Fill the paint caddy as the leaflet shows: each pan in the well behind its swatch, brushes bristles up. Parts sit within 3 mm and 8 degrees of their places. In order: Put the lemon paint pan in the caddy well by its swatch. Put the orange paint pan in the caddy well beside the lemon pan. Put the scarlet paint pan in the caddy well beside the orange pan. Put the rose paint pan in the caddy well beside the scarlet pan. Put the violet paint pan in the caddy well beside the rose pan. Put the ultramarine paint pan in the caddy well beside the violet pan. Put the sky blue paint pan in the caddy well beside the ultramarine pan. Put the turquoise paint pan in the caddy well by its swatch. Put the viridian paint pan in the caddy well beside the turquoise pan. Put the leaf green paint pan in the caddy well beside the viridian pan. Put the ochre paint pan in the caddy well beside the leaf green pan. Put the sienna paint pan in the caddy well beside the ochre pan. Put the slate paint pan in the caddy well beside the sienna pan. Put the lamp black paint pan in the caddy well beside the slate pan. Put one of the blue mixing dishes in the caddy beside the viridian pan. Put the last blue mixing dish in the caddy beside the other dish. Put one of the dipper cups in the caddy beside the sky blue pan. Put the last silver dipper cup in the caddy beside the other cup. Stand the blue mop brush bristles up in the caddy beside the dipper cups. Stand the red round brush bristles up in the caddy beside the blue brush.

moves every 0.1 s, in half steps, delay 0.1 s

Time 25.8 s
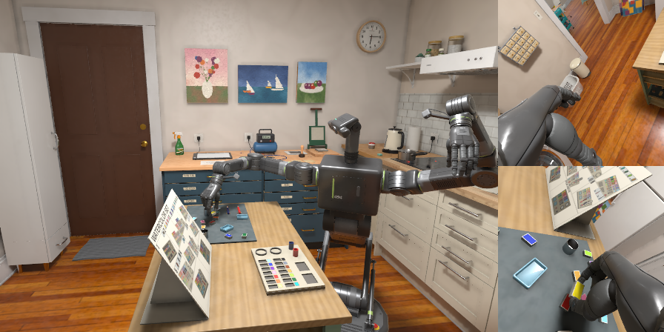C513 R460639586500600496448496415014t515526624i515566625m507544564r490542557l478541552e511596676 L670559489500600500539500592096t515512623i521394624m504394625r487393622l472396602e727571523

R559498389496522499500t501511498i502488497
R559498387496524499500i502489497
R559496387496524499500r500501500
R559498385496524499500
R559498387496524499500t501510497i501490497
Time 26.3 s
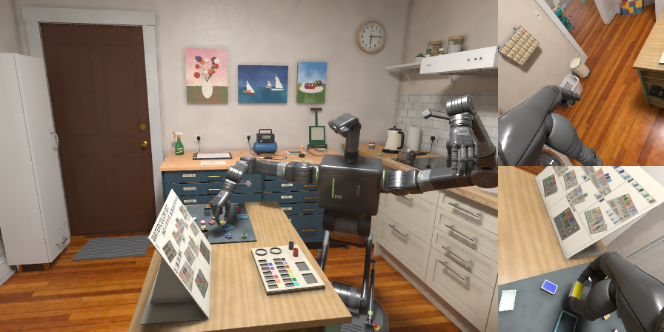C513 R473639560500600493433495426015t515526624i516566625m507545563r490543556l478542551e500598660 L670559489500600500539500592096t515512623i521394624m504394625r487393622l472396602e728571523

R559498387496524499500t501510498
R559498389496522499500
R559496387496522499500t501512497i502489497
R559496387496524499500t501513497i502488497e492510359
R559496389498524502500e505506357
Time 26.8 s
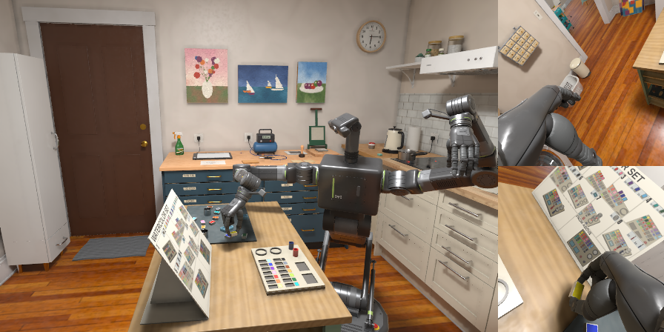C513 R487639533500599490421493440015t515525624i516565625m507545563r490543556l478542551e493602631 L670559489500600500539500592096t515512623i521394624m504394625r487393622l472396602e728571523

R561496390498522502500t501513497i501487497e517504357
R561496390496522499500e529504361
R559500391496522499500e540504364
R559498391496522499500t501511498i502489497e550502368
R559496389496522501500t501510498i502491497e561498372
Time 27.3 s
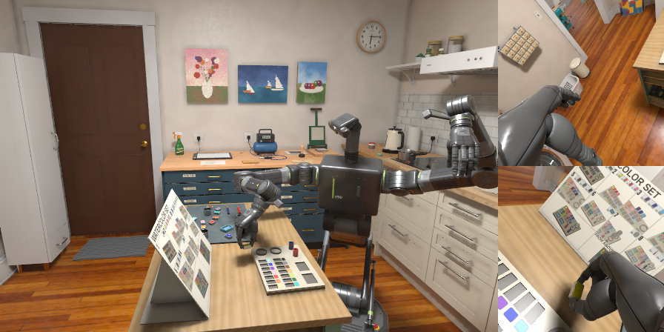C513 R501639506498599488411493456015t515526624i515565626m507545563r490543556l478542551e497603597 L670559489500600500539500592096t515512623i521394624m504394625r487393622l472396602e727571523

R559498391496524501500t501508498i501492498
R559498389496524501500i500493498
R559502391496522499500t501509498i501491498
R553514399496520499500t501510498i501490498
R548528410496518499500t501511497i502489497
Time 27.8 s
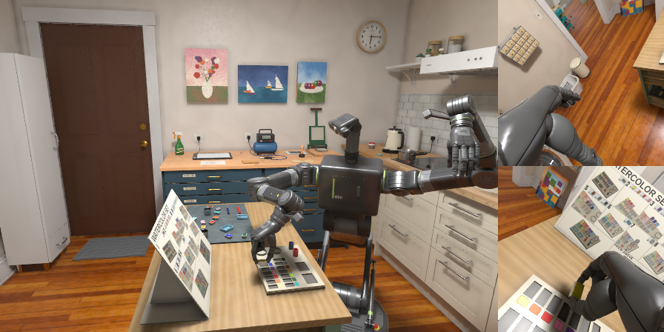C513 R514639479496599486404492473015t515525624i515566625m507545563r490543556l478542551e515603568 L670559488500600500539500592096t515512623i521394624m504394625r487393622l472396602e727571523

R533542438498514502500
R517544468t501511498
R501530490498502500500i501490497
Rt501513497i501488496
R497500504498500500500i501488497
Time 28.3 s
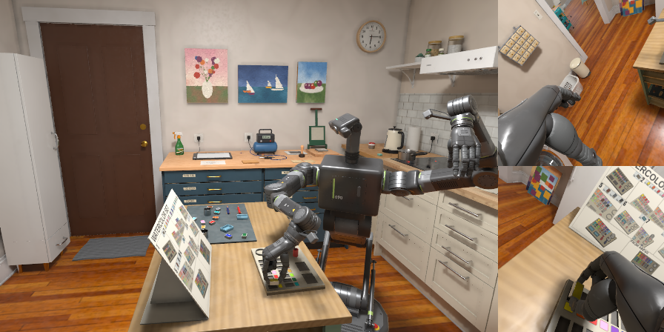C513 R522647465494599486402492483015t515525624i516565625m507545563r490543556l478542551e532606555 L670559488500600500539500592096t515512623i521394624m504394625r487393622l472396602e727571523

Rt501512497i502489497
hold
R497502504494500499500e491498505
R497508508486498500500
R496512512484498500500
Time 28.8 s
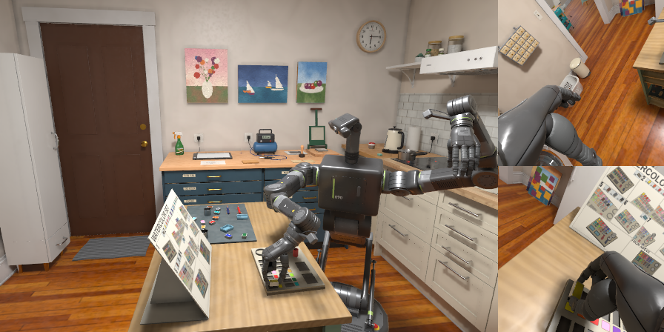C513 R522648465495599484402492483015t515526624i516566625m507545563r490543556l478542551e531606555 L670559488500600500539500592096t515512623i521394624m504394625r487393622l472396602e727571523

R499512510
R501506506
R505502505
R503502507501500496500
R497504506502500488500t501512497i502486496
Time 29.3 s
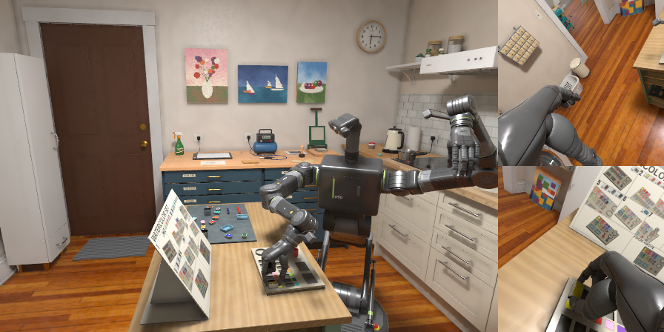C513 R522650466495597477402491483014t515526624i516566625m507545563r490543556l478542551e527608559 L670559489500600500539500592096t515512623i521394624m504394625r487393622l472396602e728571523

R494504501512500486500i502485496
R495504495525500494500t500513497
R499504494528500500500
R501502496520500503500
hold
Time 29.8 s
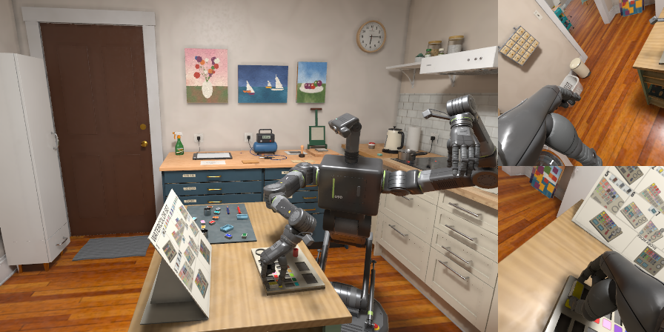C513 R522650466501599489402499482014t515526624i516566625m507545563r490543556l478542551e532606555 L670559489500600500539500592096t515512623i521394624m504394625r487393622l472396602e728571523

hold
Rt501512497i501487496
Rt501509498i501490497
Rt500503499i500497499
R499500504t500499500i501500500
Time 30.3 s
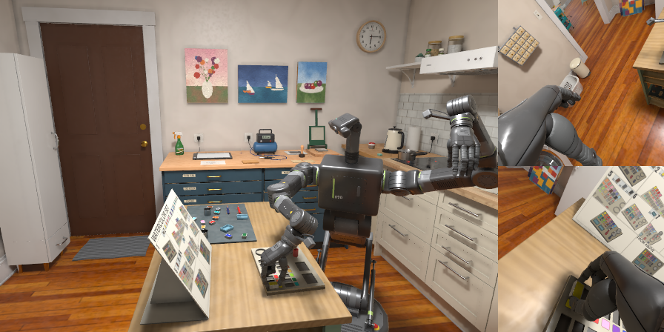C513 R522650466500600493402499482014t515526624i515566625m507545563r490543556l478542551e534605553 L670559489500600500539500592096t515512623i521394624m504394625r487393622l472396602e727571523

Ri501501500
Rt500498500i501502500
Rt500497500i500502500
Rt500493500i500506500m500499502r500499501l500499501
R497496504t500490500i499510500m500499505r500500503
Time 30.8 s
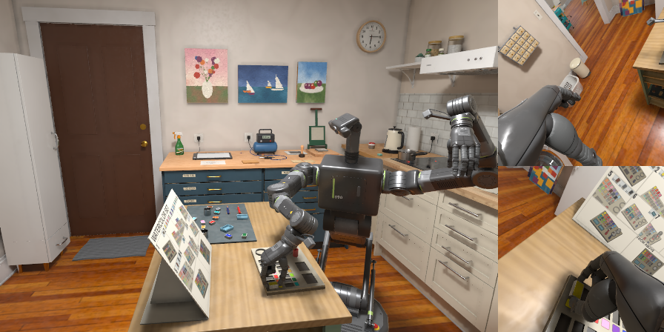C513 R522651466500600493402499482017t515525624i516569625m507545563r490543556l478542551e534605553 L670559488500600500539500592096t515512623i521394624m504394625r487393622l472396602e727571523

R497488504t500489501i499510500m500500506r500498506l501498505
R494468511t499491501i499504500m500500506r500499504l501499503
R490446525t500499500i500499500m500500506r500497504l501499506
R476440555500504500500t500503500i500498500m500499505r500498504
R463450584500508500500t500504500l500499504e421482557
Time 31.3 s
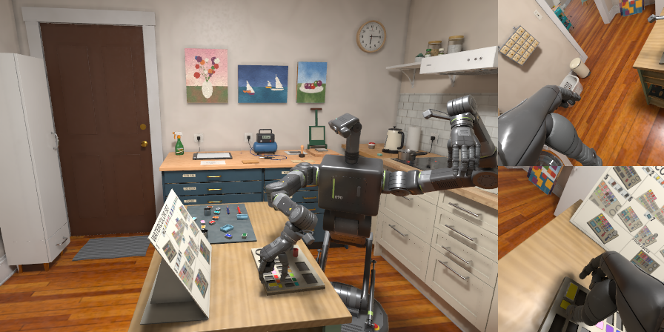C513 R521646468500600493402499482033t515513625i515578625m507544571r490541562l479540555e532604555 L670559488500600500539500592096t515512623i521394624m504394625r487393622l472396602e728571523

R452468606502510498500l500500502
R449482614502508498500r500501501
R449494616502508498500r500501501
R449500616502510498500
R451500616504510499500
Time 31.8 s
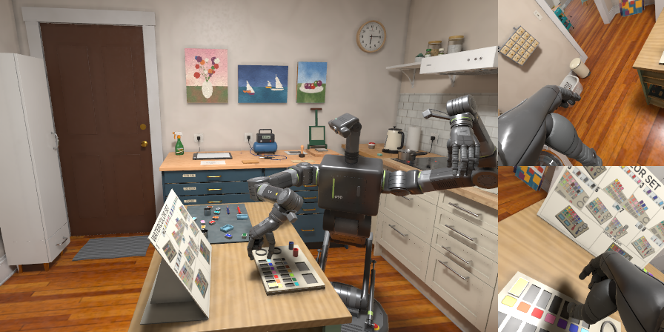C513 R511639490499600493401499488028t515517625i515577625m507543574r490540565l479539559e512603572 L670559489500600500539500592096t515512623i521394624m504394625r487393622l472396602e728571523

R450500618504510499500e442502594
R450498616504508499500
R449500616504510499500
R449500614502510498500
R449500614502510500500
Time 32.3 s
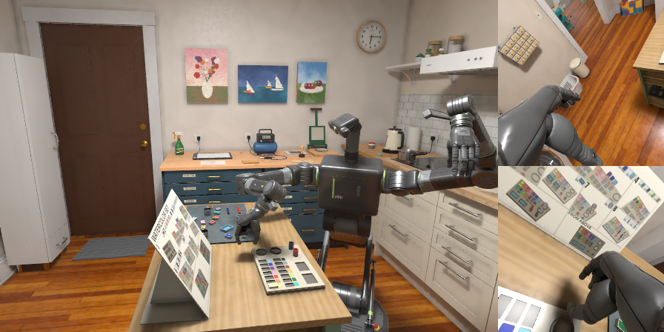C513 R499639517500600495400499496028t515517625i515577625m507543574r490540566l479539560e498604594 L670559489500600500539500592096t515512623i521394624m504394625r487393622l472396602e728571523

R450498616502508500500
R451498614504508499500
R451498614504508499500
R451498612502510498500
R451500614502510500500
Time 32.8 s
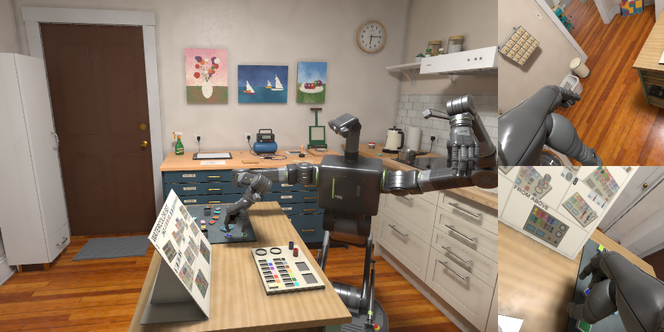C513 R487639544500600496400500503028t515517625i515577625m507543574r490540566l479539560e493604620 L670559489500600500539500592096t515512623i521394624m504394625r487393622l472396602e727571523

R451498614502510500500
R451498614502508498500
R453498612502508498500
R451498614502510498500
R453498614502510500500
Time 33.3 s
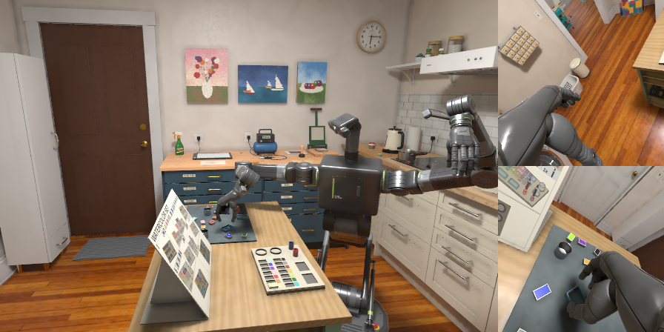C513 R475639570500600498401500511028t515517625i515577625m507543574r490540566l479539560e496600648 L670559489500600500539500592096t515512623i521394624m504394625r487393622l472396602e727571523

R451498614502510500500e545482596
R453500610502508500500e548490588
R454512604502508500500e547492576
R460526593502508500500
R472538565
